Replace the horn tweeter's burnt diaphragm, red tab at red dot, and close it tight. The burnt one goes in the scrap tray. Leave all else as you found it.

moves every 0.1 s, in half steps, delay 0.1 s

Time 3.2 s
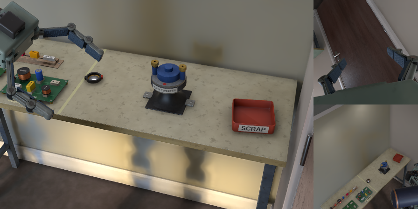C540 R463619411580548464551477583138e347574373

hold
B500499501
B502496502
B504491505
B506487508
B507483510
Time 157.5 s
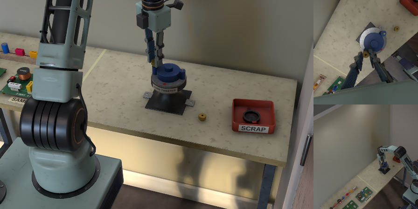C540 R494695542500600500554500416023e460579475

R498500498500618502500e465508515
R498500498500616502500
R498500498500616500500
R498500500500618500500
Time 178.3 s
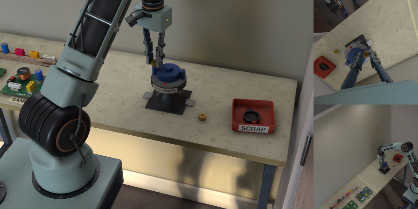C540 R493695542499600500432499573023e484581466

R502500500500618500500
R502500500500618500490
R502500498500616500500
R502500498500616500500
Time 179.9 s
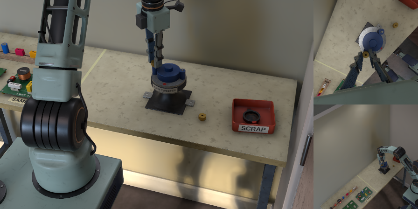C540 R494696542500600500533500406022e456580477

R498500498502616502500
R498500498502618502500
R498500500500616500500
R498500500500618500500
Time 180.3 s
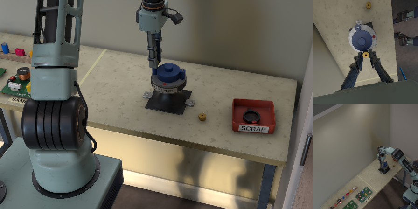C540 R494696542499600500448500414022e450582480

R498500500500618500500
R498500500500618500500
R500500500500480500500
hold
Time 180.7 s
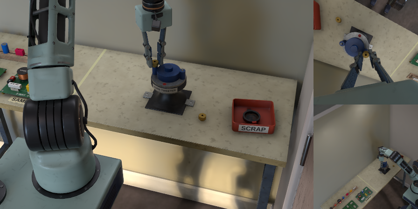C540 R494696542499600500403500474023e445584482

hold
hold
hold
R500500500500510500500
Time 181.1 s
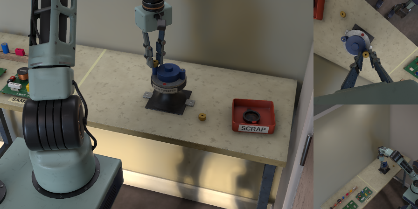C540 R494696542499600500415500447022e447583481

R500500500500522500500
R500500500500530500500
R500500500500530500500
R500500500500522500500
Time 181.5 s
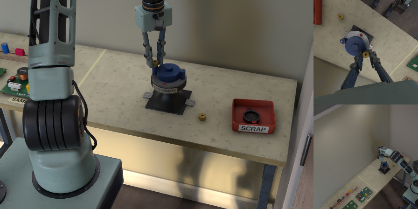C540 R494696542499600500410500457022e447584481

hold
hold
R500500500500504500510
R500500500500504500508
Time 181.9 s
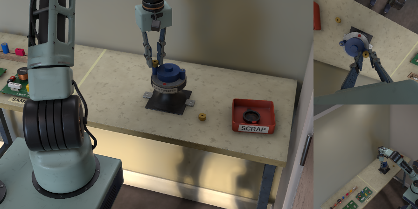C540 R494696542499600500406500465022e446584481

hold
hold
hold
hold
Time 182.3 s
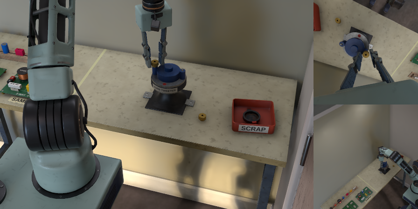C540 R494696542499600500406500466031e446584481

R500478498500500500514
R503460496500494500500
R518456487500466500500
R537468473500436500500
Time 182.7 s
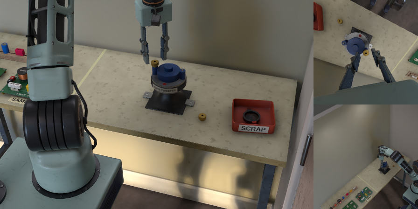C540 R495690541500600500408500461045e446582479

R553482462500418500500
R560494455500410500500
R562500453500406500500
R564500452500404500500
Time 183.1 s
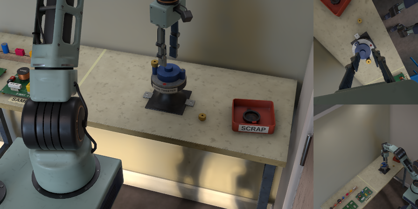C540 R508687532499600500456500410045e457576472

R562500451500406500500
R562504451500404500500
R562514455500404498500
R557526458500404498500
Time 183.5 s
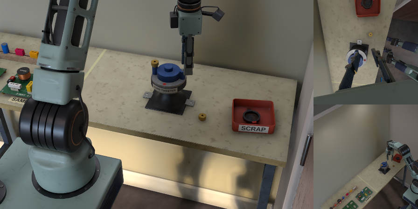C540 R522688521499600500525501403045e468575467

R546544465500404500500
R537560471500404500500
R525570482500406498500
R516576488500406498500
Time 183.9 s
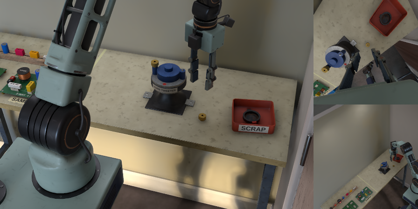C540 R530700515499600500583501444045e479578466

R507576495500418500500
R502570498500438500500
R500558500500466498500
R500540500500490498500
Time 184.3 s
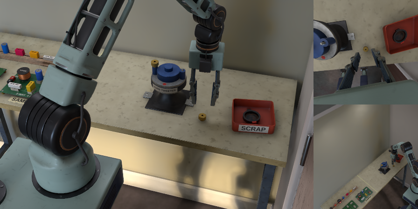C540 R531715514499600500599501488045e487585468

R498520500
R500506500
hold
hold
R500512500500500500492
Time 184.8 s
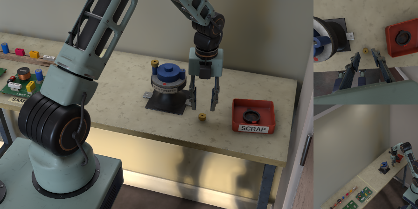C540 R531718514500600500599500488045e488586469

R498526500
R498534500
R498532500
R500528500
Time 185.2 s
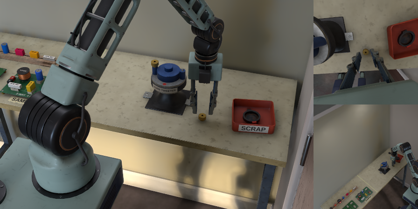C540 R531724514500600500599500488037e490589472

R500522500
R500512500
hold
hold
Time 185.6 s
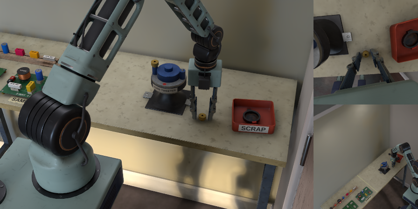C540 R531727514500600500599500488037e491591473

R500500498500500500480
hold
hold
hold
hold
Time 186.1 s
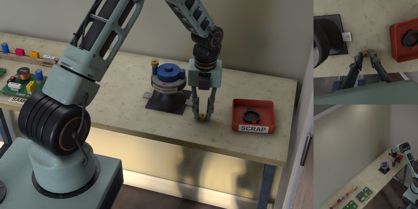C540 R531728514500600500599500488023e491591472

hold
R500498500500500500492
hold
hold
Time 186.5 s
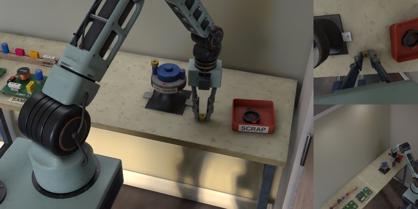C540 R531727514500600500599500488023e491591472

hold
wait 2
R500488500
R500476500500494500500
R500460500500464500500
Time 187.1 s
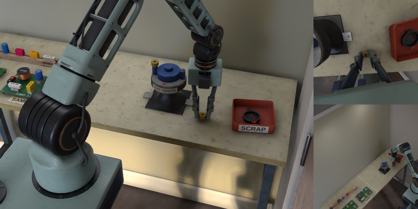C540 R531725514500600500599500490023e490589471

R500448502500432500500
R500440502500414502500e500470464
R497438504500408502500
R497436506500406500500
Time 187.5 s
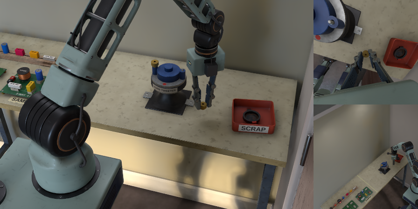C540 R530712515499600500588501548023e490583464

R495438505500406500500
R493438509500406500500
R492440515500406500500
R487444518500406500500
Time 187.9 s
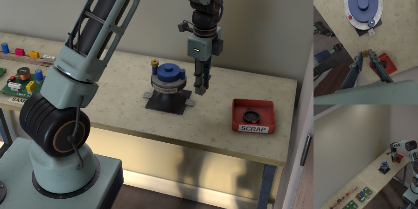C540 R529699517500600500535500594023e490578456

R484446524500406500500
R477454533500406502500
R471464540500406502500
R468480546500406500500
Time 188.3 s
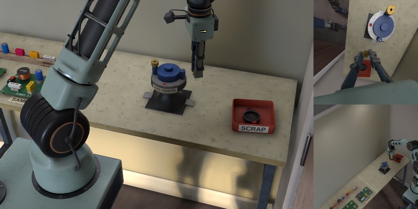C540 R524689523499600499465500594023e491577453

R464490549502406500500
R464502549502410500500
R469510544502420500500
R479518529500444500500
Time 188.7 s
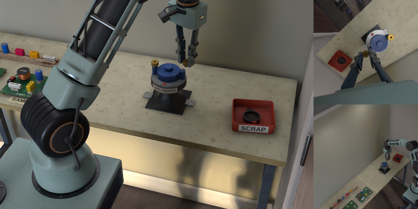C540 R516688533500600500415500552023e494581457

R492524513500470500500
R500516502e514510498
R500506500502498500500e511504496
hold
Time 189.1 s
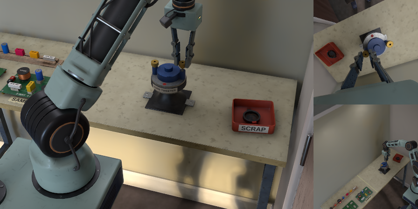C540 R515691535500600500408500540023e496583458

hold
R500504498
R500508498
R500510498
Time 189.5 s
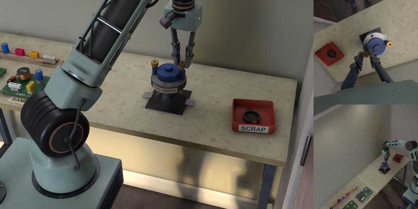C540 R515692535500600500408499540023e497583458

R500510500
R500508500
R500508498
hold
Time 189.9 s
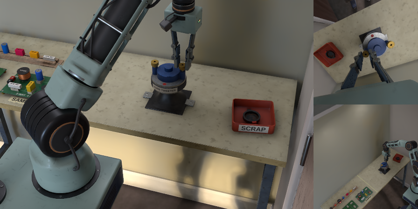C540 R515694535500600501408500540023e497584458

hold
R498504498498510502500
R498504498498528502500
R498504498500564502500
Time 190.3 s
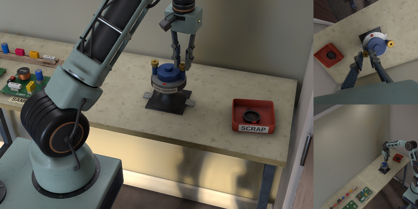C540 R515694535500600500413499549023e496584459

R498504498500598502500
R499504496500616502500
R501504496500620502500
R501504496500620502500
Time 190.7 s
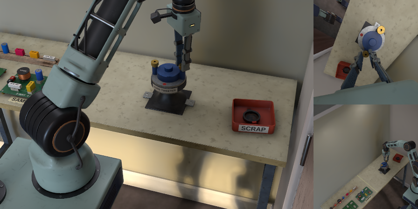C540 R515694535500600500473499596023e491582462

R501504496500620502500
R501502496498618502500
R501502496498618502500
R501502496498620500500
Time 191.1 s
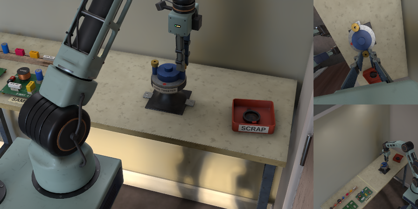C540 R515694535499600501549500587023e486581464

R501502496498618502500
R501502496498618502500
R499502496498618502500
R499502496498620502500
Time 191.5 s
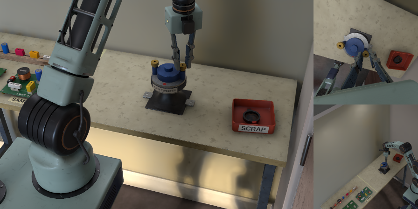C540 R515694535500600501598500517023e480580468

R499502496498618502500
R499502496498618502500
R499502496500618502500
R499502496500618502500
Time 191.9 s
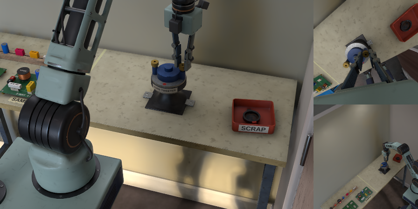C540 R516694535500600500568500427023e472580472

R499502496499620504500
R499502496500620502500
R499502496500618502500
R499502496500618502500
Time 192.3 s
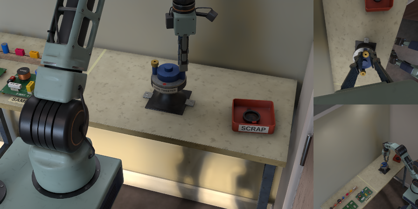C540 R516694535499600500487500401023e467582476

R499502496500620500500
R498502498500618500500
R498502498498620502500
R498502498498618502500
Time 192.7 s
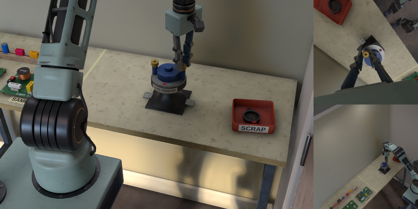C540 R516694535499600500421500439023e462583479

R498502498500616502500
R498502498498618502500
R500502498498610502500
R500502498498570502500e481516517
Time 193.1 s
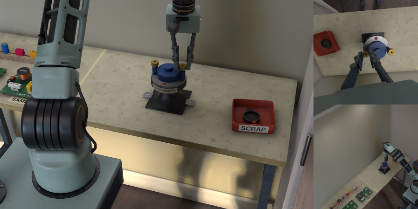C540 R516694535500600500402500522023e456586483

R500502498500526502500
hold
hold
R500502498500488502510
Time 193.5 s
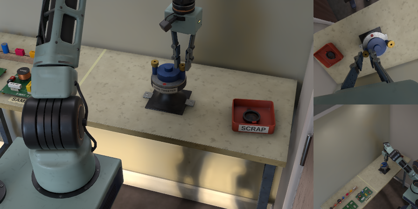C540 R516694535500600500409500542023e453588485

R500502498500470502508
R500502498500434500500
R500500500500400500500
R500498500500386500500
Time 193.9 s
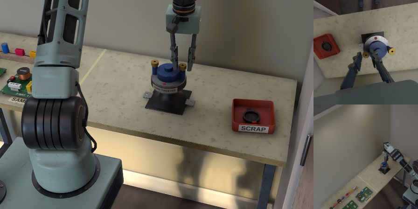C540 R516695535500600500400500496031e457586483

R500500500500384500500
R500500502502382500500
R500500502502382500500
R500498500500382500500
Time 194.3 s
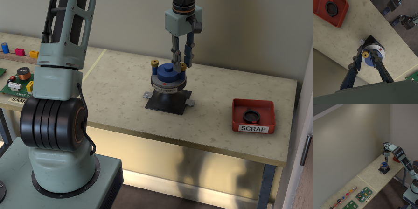C540 R516695535499600500430500428031e462583479

R500500500500382500500
R500500500500382500500
R500500500500384500500
R500500500500384500500
